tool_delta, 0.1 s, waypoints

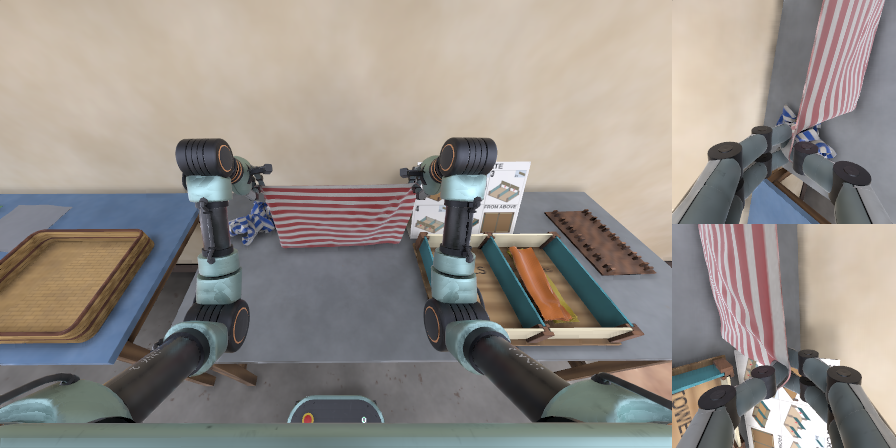R 226 401 507, -4 77 64, 0 -64 77, 0, tips 0 -4 145, 12 4 148, -12 4 147. L -224 401 507, 4 77 64, 14 63 -76, 0, tips 0 5 145, 12 -1 147, -12 0 146. Base. Head 0 48. Camera 727, 0 74 67, 100 0 0

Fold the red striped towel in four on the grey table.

R500451502502498500500t500529480i500473484m500476486 L493548502498498500501t500471480i500522486m500523486 B500500500 E500498
